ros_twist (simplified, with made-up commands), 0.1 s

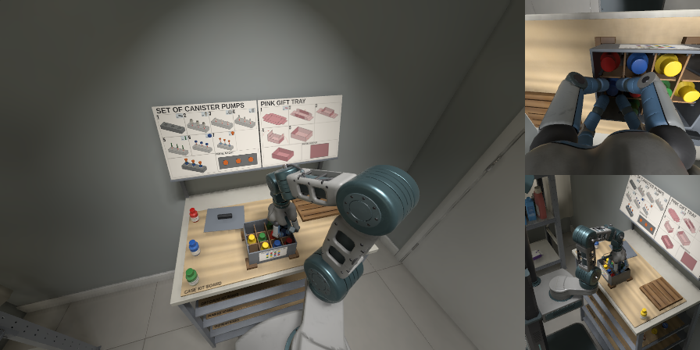R 434 -38 101, 1 -12 -99, 70 71 -8, 24, tips 0 -21 156, 22 0 157, 0 22 157, -22 0 156. Base. Camera 25 144 705, 78 -18 -60, -22 -97 0

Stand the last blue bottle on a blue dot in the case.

twist: {linear: {x: 0.011, y: 0.089, z: 0.084}, angular: {x: 0.00, y: 0.00, z: 0.00}}
gripper: {position: 0.028}
thumb: {thumb_x: 0.000, thumb_y: -0.012, thumb_z: 0.000}
index: {index_x: 0.016, index_y: 0.000, index_z: 0.010}
middle: {middle_x: 0.000, middle_y: 0.016, middle_z: 0.010}
ring: {ring_x: 0.000, ring_y: 0.000, ring_z: 0.000}
cmd_vel: {linear: {x: 0.000, y: 0.000}, angular: {z: 0.00}}
